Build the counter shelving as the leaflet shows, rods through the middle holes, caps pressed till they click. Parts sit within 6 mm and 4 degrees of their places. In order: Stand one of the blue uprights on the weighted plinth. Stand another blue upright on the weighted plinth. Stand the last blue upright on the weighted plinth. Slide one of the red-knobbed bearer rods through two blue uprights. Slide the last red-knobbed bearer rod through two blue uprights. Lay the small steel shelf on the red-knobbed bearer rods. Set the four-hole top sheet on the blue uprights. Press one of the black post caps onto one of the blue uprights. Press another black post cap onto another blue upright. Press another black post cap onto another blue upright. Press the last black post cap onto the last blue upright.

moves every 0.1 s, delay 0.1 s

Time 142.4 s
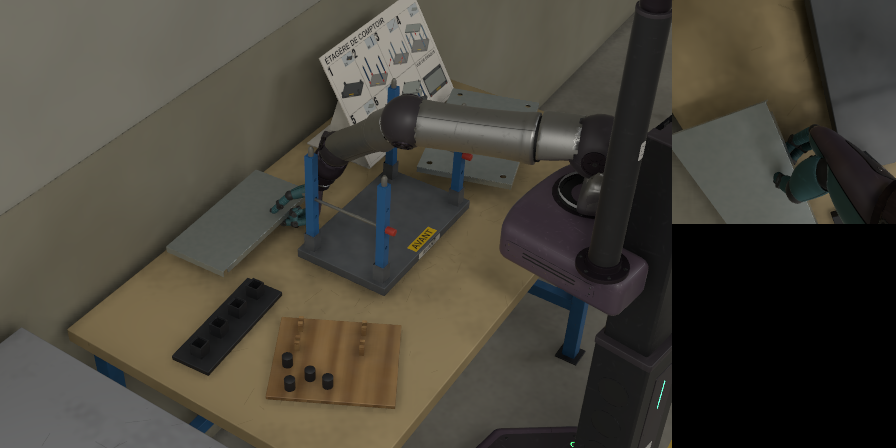C539 R468879721410544502544590499007t515536623i523561624m506554624r491540559l479539554e535774658

Rr499501498l500501498
hold
R503499500500500500500
R503498500500500503500i499490497r500501499l500501499
R503496500500500507500
R503495500500500511500
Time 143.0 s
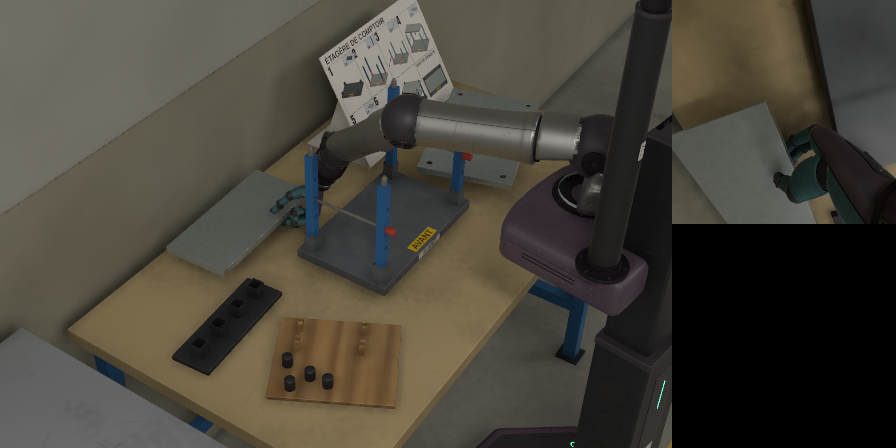C539 R468879721409542502542591499006t515536623i523560623m506554624r490541557l478541551e535773659

R502494500500500514500r500502499l500501500
R502493500500500516500
R502493500501500518500t503521491i499492498
R501492500501500518500t503519492
R501491500501500518500t503520491i499494499m499489495
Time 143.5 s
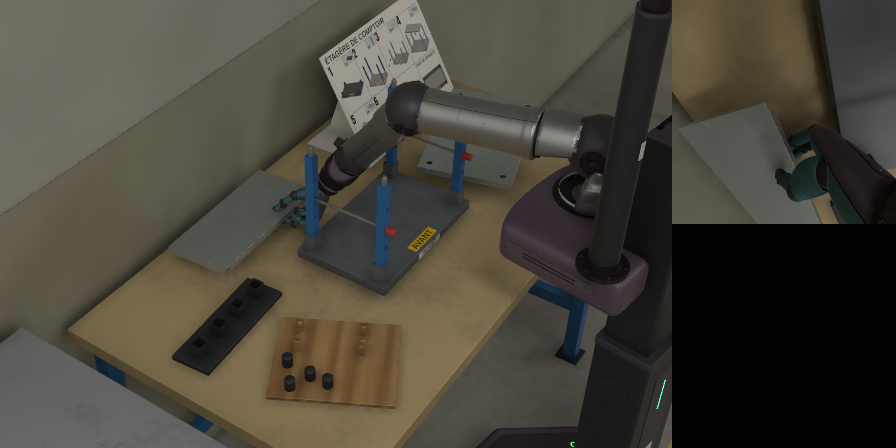C539 R469876721403524502524597499000t515542622i523556622m506553624r490543556l478542551e538770664

R502490500500500518500t503517492i499497499e506507512
R502489500500500519500t503519491i499495498m500488493e507508512
R502487500501500519500e507509513
R502487501501500519500t503521490i499494498m500487493e508511514
R502486501501500519500e508513514
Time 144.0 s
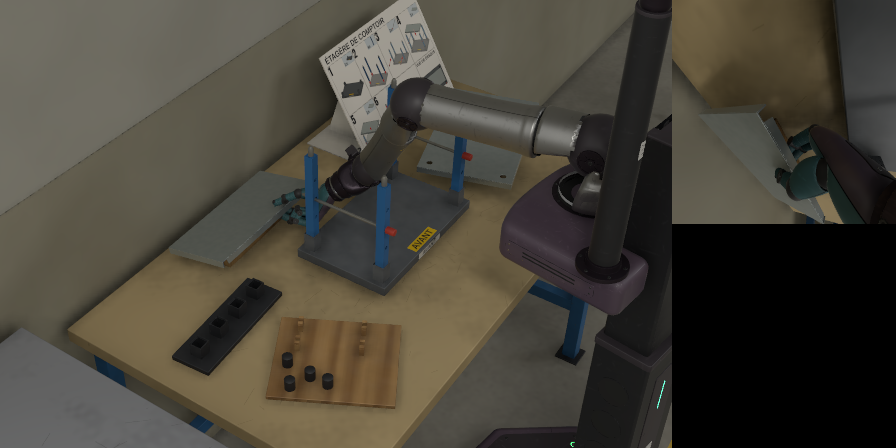C539 R468872721400499502499600500000t516542622i522555623m507554624r490543556l478542551e540772670

R501486501500500519500e508516513
R500485500500500520500
R500486500500500520500t500523490i500496499m496484492
R501487500501500519500
R501489501501500515500
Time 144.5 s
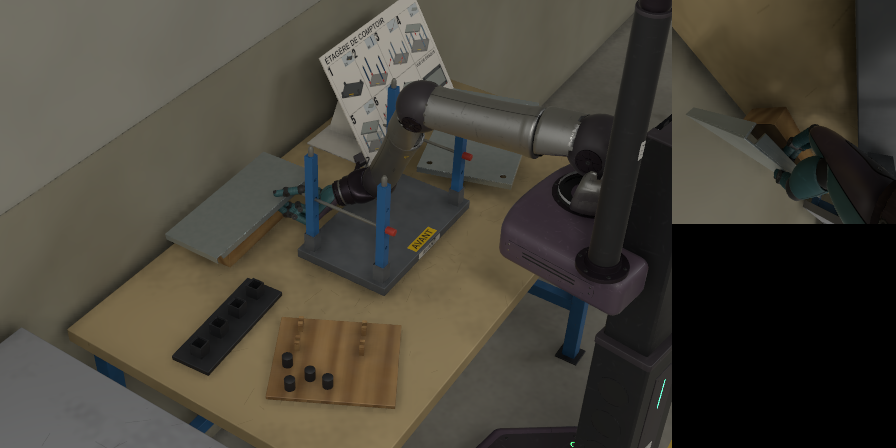C539 R468866721404471502471596501000t515541623i522554623m506555625r490543556l478542551e544778675

R501492500500500511500e509512512
R501494500500500507500e506508508
Re505505507
R501498500500500503500
hold
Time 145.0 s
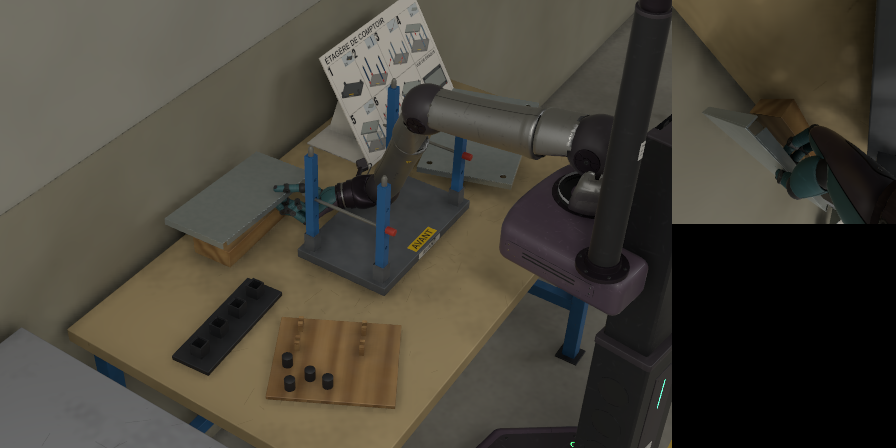C539 R468863721408460502460592501000t514541623i523555623m503554624r490543556l478542551e546780678

hold
hold
R503493500499500501500
R506487501
R512477503498500500500
